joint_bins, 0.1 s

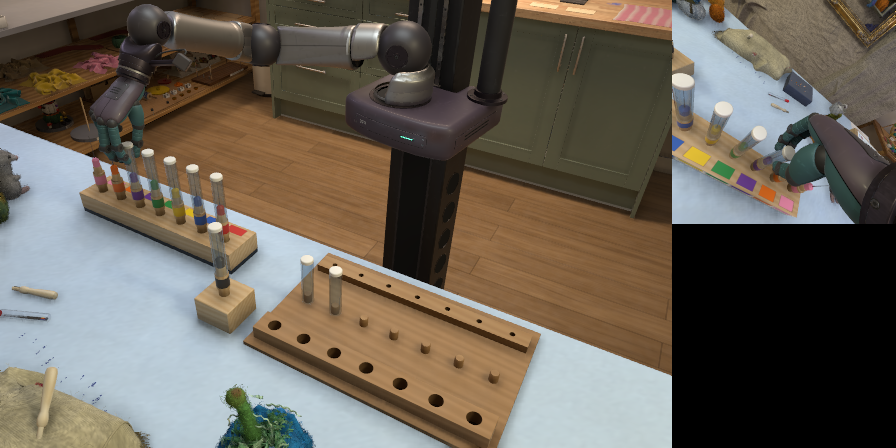R joints 72 96 111 85 -99 73 0, 603 -245 161, 2 0 -100, 99 17 2, 12, tips 15 31 125, 24 59 125, 6 59 125, -10 43 56, -22 42 51. Torso joints 765. Base. Camera 1062 639 666, -63 -52 -58, -64 77 1

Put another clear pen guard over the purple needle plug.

128 128 128 128 128 128 128 0 128 122 130 129 131 129 128 131 129 128 128 128 128 128 128 128 128 128 128
